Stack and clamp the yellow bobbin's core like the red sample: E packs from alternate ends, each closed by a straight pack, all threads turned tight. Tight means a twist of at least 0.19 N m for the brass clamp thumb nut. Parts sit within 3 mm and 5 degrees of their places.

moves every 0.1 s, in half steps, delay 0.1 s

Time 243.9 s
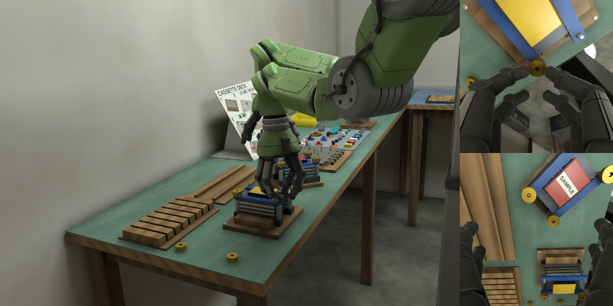C516 R522579543500600500586500449126t518420643i518580643m482580643r482420643e588527504 L521591471504600491589500546017t518516647i518484646m482483647r482517647e548522405

L508500505500432500500t500495500i500499500m500505500r500494500
L503502501500476500500t500495500i500499500m500505500r500494500
Lt500495500m500505500r500494500
Lt500495500m500505500r500494500
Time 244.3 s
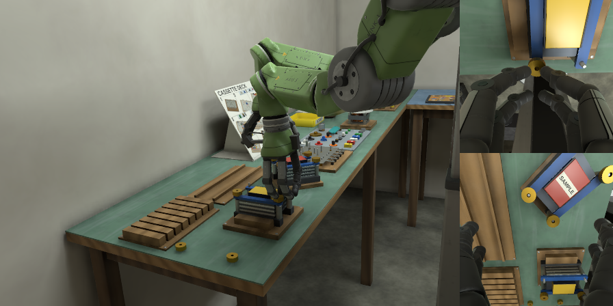C516 R522579543500600500586500449126t518420643i518580643m482580643r482420643e588527504 L523591472509600495554500584010t518511647i518485647m482489647r482510647e548520405

L500504496498510501500t500494500m500505500
L494506490498550501500t500495498i500507498m500507497r500493497
L488508484500594500500t500486493i500521491m500519489r500481489
L485508483498616501500t500478486i500532482m500530480r500470479
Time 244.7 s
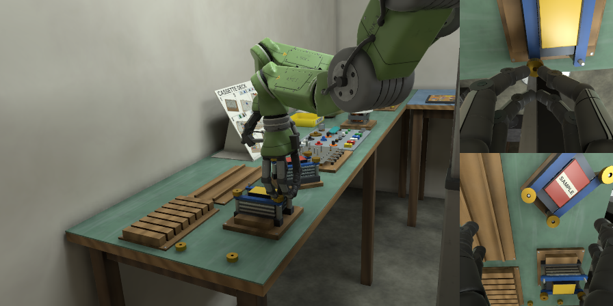C516 R522579543500600500586500449126t518420643i518580643m482580643r482420643e588527504 L523591472507600494566500575008t518508648i518484647m482493647r482506647e548520406

Re500498500 L483508487498620501500t500475485i500535480m500532478r500468477e499526498
L481506492497620499500
L481506495497620499500r500469479
L481506500498620501500
